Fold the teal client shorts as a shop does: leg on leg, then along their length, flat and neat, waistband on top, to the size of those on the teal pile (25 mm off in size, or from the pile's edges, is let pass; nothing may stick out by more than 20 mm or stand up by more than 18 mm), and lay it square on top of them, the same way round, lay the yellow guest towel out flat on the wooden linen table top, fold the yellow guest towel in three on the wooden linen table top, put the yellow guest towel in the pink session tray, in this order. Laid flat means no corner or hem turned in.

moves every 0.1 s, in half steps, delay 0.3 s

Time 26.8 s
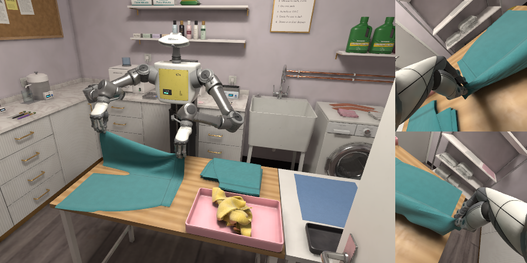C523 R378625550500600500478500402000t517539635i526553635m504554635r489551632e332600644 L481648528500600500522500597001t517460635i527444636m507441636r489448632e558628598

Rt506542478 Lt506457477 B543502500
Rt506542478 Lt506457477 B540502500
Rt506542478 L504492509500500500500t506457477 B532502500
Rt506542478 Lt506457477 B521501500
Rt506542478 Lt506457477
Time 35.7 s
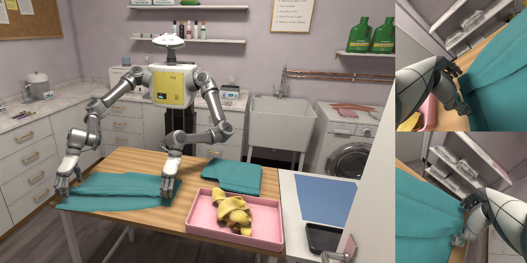C523 R362668484500600500481500402090t510498634i525604636m506605635r489605631e355611597 L471667484500600500520500598091t510503634i525395635m506396636r489395631e540631569

R523484541477502506500e463534546 L477484516477502506500e505516515
R527488540475502505500 L475486516472502507500e504524521
R531490532473502505500 L475488516472504507500
R532496524472504507500 L473496515472504507500
R531498518472504507500 L473498513472504507500
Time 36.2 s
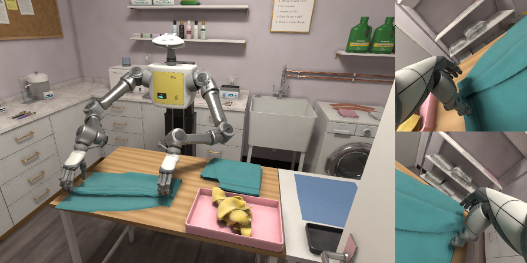C523 R366665490496599485479485403090t510498634i525604636m506605635r489605631e347617606 L467664485496599486520514597091t510503634i525395635m506396636r489395631e542634572

R530500514470502507500 L471498515470504507500
R529502507472502507500 L471500515472502507500
R529512499481502505500 L470510509481502505500
R528520491487502502500 L469520500489502502500
R521524488 L476526496496500501500
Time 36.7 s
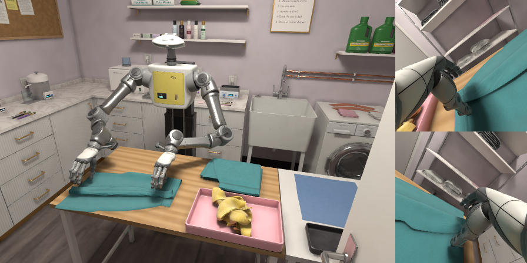C523 R374663494489591459478457412090t510498634i525604636m506605635r489605631e347632617 L459663488489591460522542588091t510503634i525395635m506396636r489395631e540644581

R512522490 L482522497498500502500
R507510495 L490512500
hold
hold
hold
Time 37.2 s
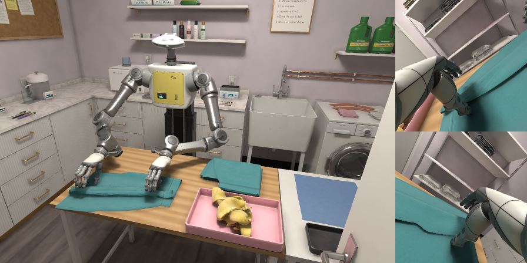C523 R378668491488588454477453415091t510498634i525604636m506605635r489605631e353637617 L453668487488588455522547586091t510503634i525395635m506396636r489395631e535648584

R501498496 L501498496
R499498492e502490488 L499498494e496492489
R496498487 L496498489e492490486
R493498482 L497498485
R494498479 L495496481
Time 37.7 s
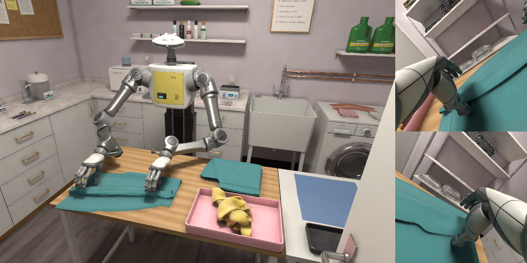C523 R378668490488588454477453415091t510498634i525604636m506605635r489605631e354637616 L453668486488588455522547586091t510503634i525395635m506396636r489395631e535648584

R494498477500498500500 L496498479
R494500477t500500499 L494498479
R492498476 L493498480
R492498476 L493496480
R494498477t500501500 L495498481
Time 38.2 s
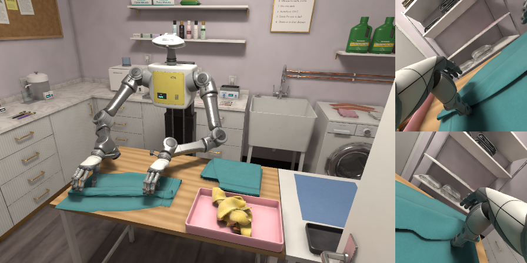C523 R377669485488588455478453414091t510497634i525604636m506605635r489605631e355634612 L452668481488589455522546586091t510503634i525395635m506396636r489395631e533646581

R494498477 L496500479
R492498476t500502501 L494498479498500500500
R494498477 L495498481
R496498479 L495498485t500499500
R497498485 L496498487
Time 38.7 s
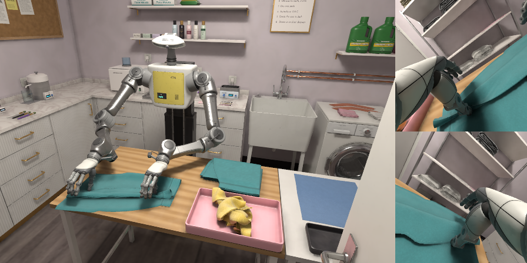C523 R375669478488588455478453414091t510497633i525604636m506605635r489605631e359631607 L450668475488589455522546586091t510503634i525395635m506396636r489395631e529644578

R498498491 L498498491
R498498498
hold
hold
hold
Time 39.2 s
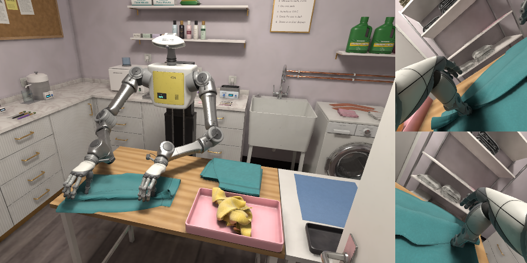C523 R374669473488588455478453414091t510497634i525604636m506605635r489605631e363629603 L449668471488588455522547586091t510503634i525395635m506396636r489395631e526643576

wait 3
R498496498 L500496498
R497494495 L499496494
R496492491 L500496490
R494492489 L500496490
R494492487 L500494488
R494496487 L501494486
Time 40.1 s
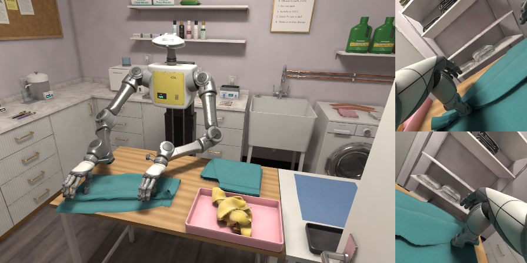C523 R374668472488588455478453414090t510498634i525604636m506605635r489605631e364628602 L449668470488588455522547586091t510502634i525395635m506396636r489395631e525642575

R493496484t500499500 L499496484e488486486
R495496485 L499498484
R495496485 L501498484
R495498483 L499496486
R495496483t500501500 L499496486
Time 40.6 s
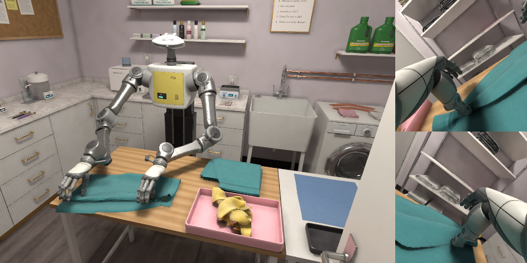C523 R372668467488588455478453414091t510497634i525604636m506605635r489605631e368626598 L449668465488588455522547586090t510502634i525395635m506396636r489395631e524640572

R493498484 L501498486
R493496484 L501498486
R496496487 L498498487
R498494491 L499498492
R498496498 L499496496
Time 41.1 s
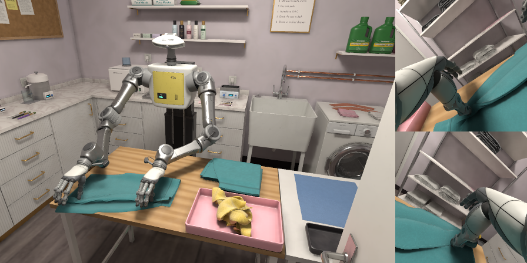C523 R370668462489588455478453414091t510497634i525604636m506605635r489605631e373623594 L449668461488588455522547586090t510502634i525395635m506396636r489395631e521638571

R498496502
hold
hold
hold
hold
